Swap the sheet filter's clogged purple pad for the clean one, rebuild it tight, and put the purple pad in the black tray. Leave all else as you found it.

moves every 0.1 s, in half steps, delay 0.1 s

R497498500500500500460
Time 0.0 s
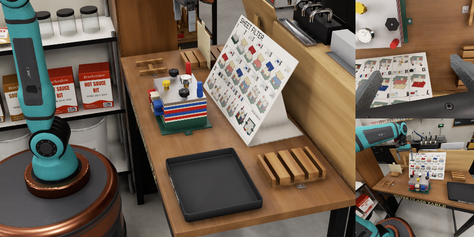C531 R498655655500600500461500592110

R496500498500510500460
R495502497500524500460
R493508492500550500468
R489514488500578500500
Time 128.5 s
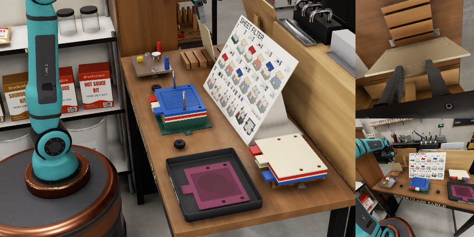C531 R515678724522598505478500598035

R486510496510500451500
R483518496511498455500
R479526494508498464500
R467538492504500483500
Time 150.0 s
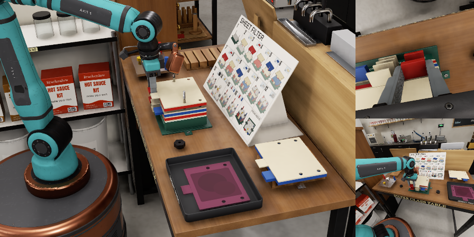C531 R469704627501600501478499597035

R500506500500500500510
R499500498500500500507
hold
hold
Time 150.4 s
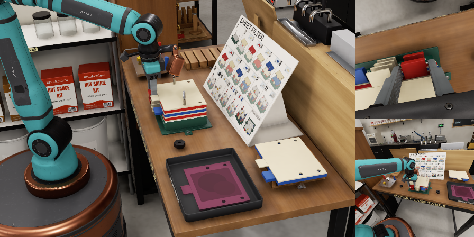C531 R469705627500600501478499597042

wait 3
R498472501
R499450496
R509436468
R520440435
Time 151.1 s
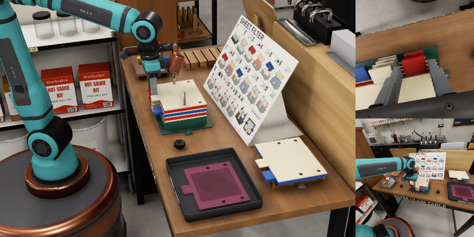C531 R469702627500600501478499597042

R535456400
R542474378
R546486367
R546490364
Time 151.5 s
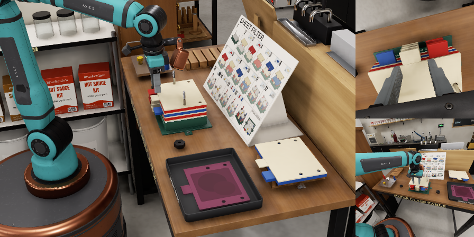C531 R474694614501600501478499597042

R547492363499500498500
R547492363
R546492361
R547492363
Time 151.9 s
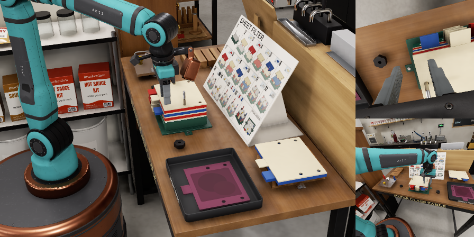C531 R482693592501600502478499597042

R552494365
R557498368
R567502373
R575504379
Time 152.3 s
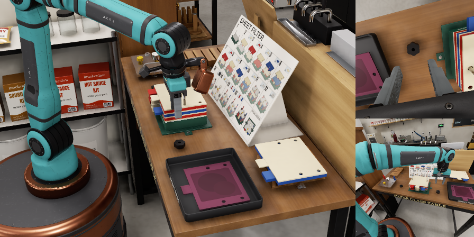C531 R491692569501600502478499597042

R586508385
R592510393
R600516402
R608518411497500500500
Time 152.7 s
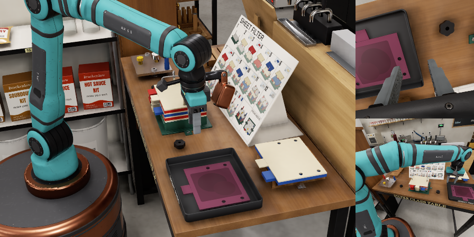C531 R505693550501600502478499597042

R615522418
R620526427
R622528433
R622528436
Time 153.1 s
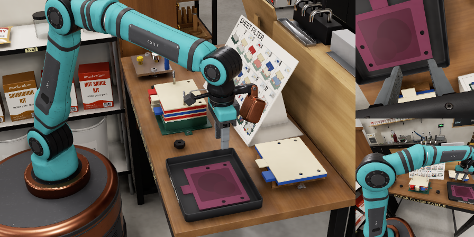C531 R523697536500600501478499597042

R619526438
R610524441
R587520453498500501500
R563514466
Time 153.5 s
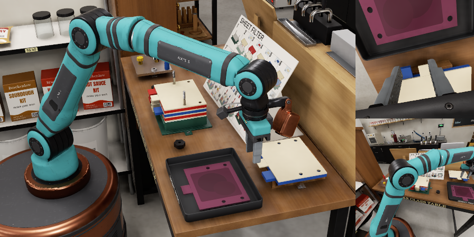C531 R544702525500600501478499597042

R535506482
hold
hold
hold
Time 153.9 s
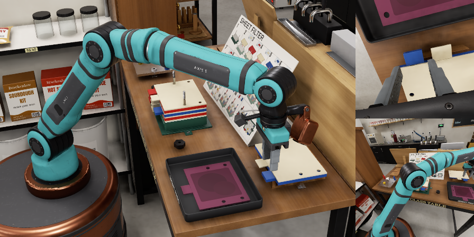C531 R552704521499600500478500597042

hold
R497514500
R497530500
R497542500
R497544500499502498500
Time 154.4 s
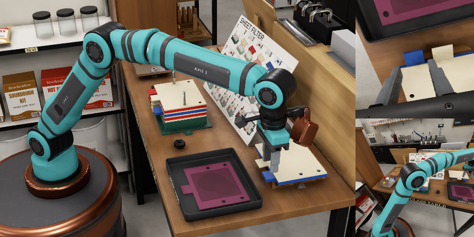C531 R552706521500600500478500597042

R496540501
R496534501
hold
R498512501
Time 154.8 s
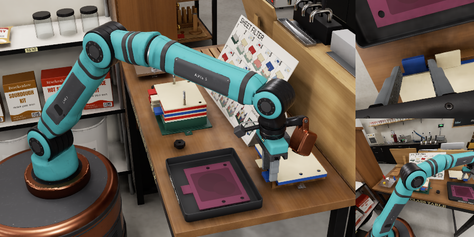C531 R552713521500600500478500598042

hold
hold
hold
R497498500502500499460
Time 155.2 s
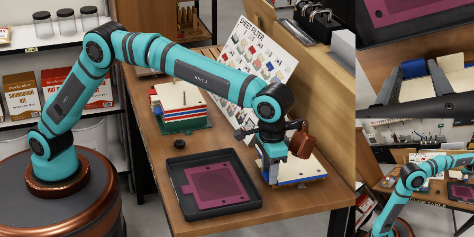C531 R552715521500600499479501598042

R497498500500500500460
R497498500500500500464
hold
R498490501
R498480501
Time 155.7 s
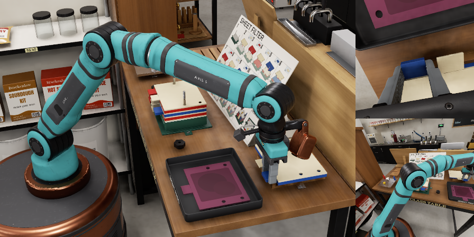C531 R552715520500600500479500598035

R498466501
R498452501502500499500
R498452501
R496464501
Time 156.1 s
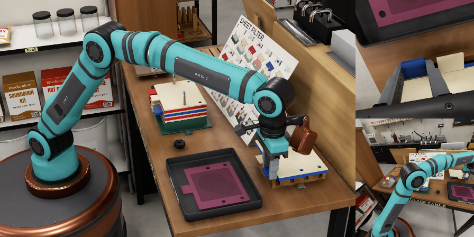C531 R552710520500600499478501598035

hold
R498490501
R498494501
hold
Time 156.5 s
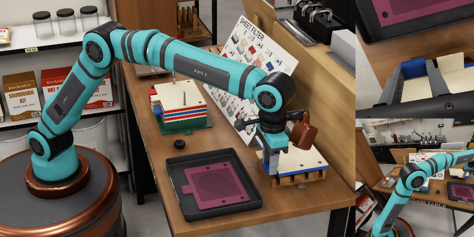C531 R552708520500600500479500598035

R496494501
R479488500
R459478499
R432466495
R410456494
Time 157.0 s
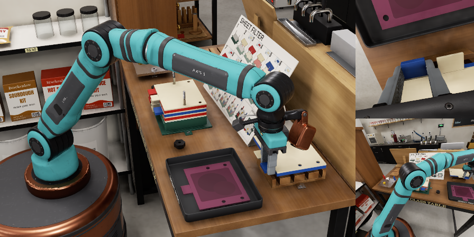C531 R550707520500600500479500598035

R391448491
R381444492
R376442495502500499500
R374444499
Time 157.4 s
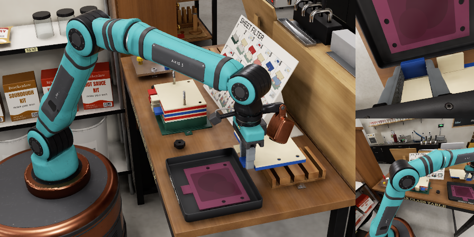C531 R534700519500600500478500598035

R373444510
R375446524
R381450546
R388454563502500499500
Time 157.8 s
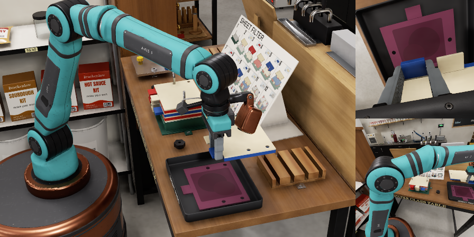C531 R513691520500600500478500598035

R401462584
R414468599
R429476613502500499500
R441482621
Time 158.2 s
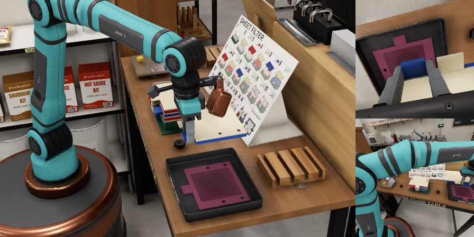C531 R496685532501600500478500598035

R452488627
R460492631
R464494632
R464494632
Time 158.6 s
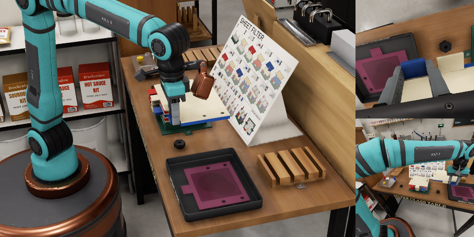C531 R488684552500600499478501598035

R464494632
R464494632
R464492632502500496500
R464494632
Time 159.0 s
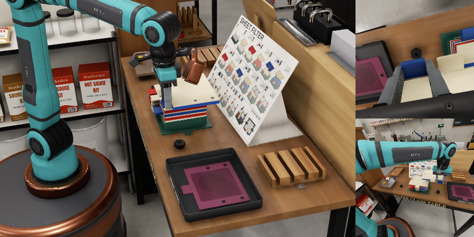C531 R482683573500600499478501598035

R466496628
R468502618
R476512591
R483520563
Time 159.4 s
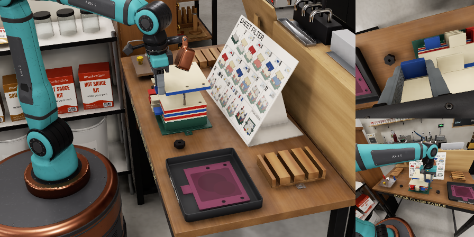C531 R477683594502600499478501598035

R489518533
hold
R497500505
hold
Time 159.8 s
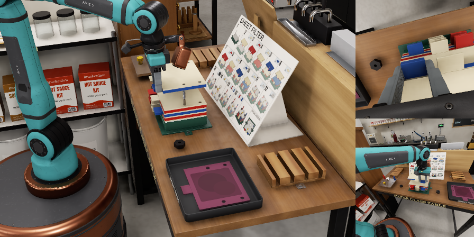C531 R475687602502600499478501598035

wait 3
R498500501500498500500
R498506501501498502500
R498510501
R498510501
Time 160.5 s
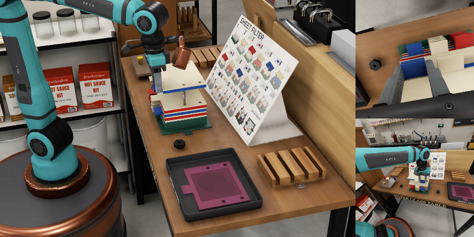C531 R475687602501600499477501597035

R498510501
R498510501
R498510501
R498510501
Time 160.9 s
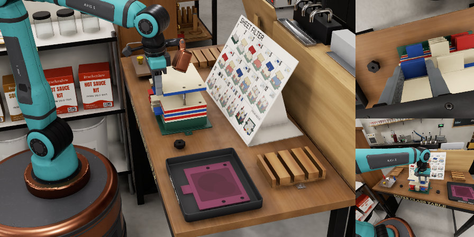C531 R475690602500600500477500597035

R496510501
R496510501
R496510501
R498510501
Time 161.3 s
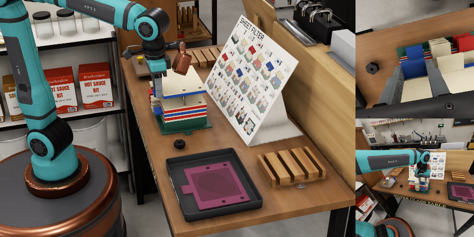C531 R475692602500600500477500597035

R498510501
R498510501
R498510501
R498510501
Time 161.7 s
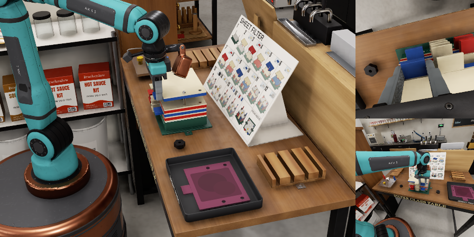C531 R475694602500600500477500597035

hold
R498502501
hold
hold
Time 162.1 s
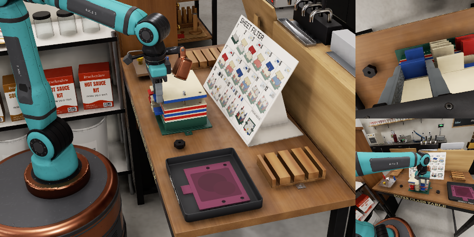C531 R475696602500600500477500597035

hold
R496510501
R496522501
R498528501502502499500
R498524501
